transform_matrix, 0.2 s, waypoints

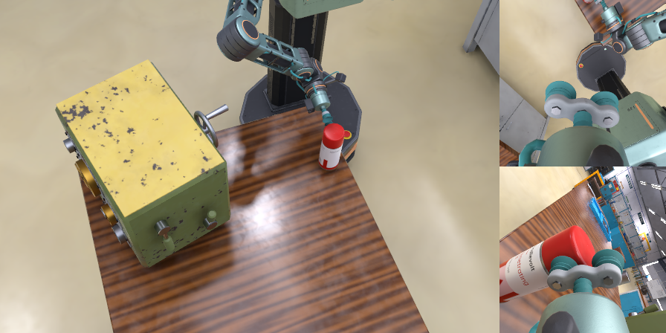R 558 -175 1029, 99 -3 -15, 14 -27 95, 0. L 457 -28 1421, 0 -3 -100, -76 -65 2, 40. Camera 1464 -715 2539, -48 15 -86, 32 95 -1
right matrix: 0.070 0.139 0.988 0.558 0.962 -0.270 -0.030 -0.175 0.263 0.953 -0.152 1.029; gripper: 0.000
left matrix: 0.648 -0.761 -0.002 0.457 -0.761 -0.648 -0.033 -0.028 0.024 0.023 -0.999 1.421; gripper: 0.040

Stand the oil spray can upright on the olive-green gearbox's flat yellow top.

right matrix: 0.069 0.116 0.991 0.559 0.962 -0.272 -0.035 -0.175 0.266 0.955 -0.130 1.030
left matrix: 0.648 -0.761 -0.002 0.458 -0.761 -0.648 -0.033 -0.028 0.024 0.023 -0.999 1.421
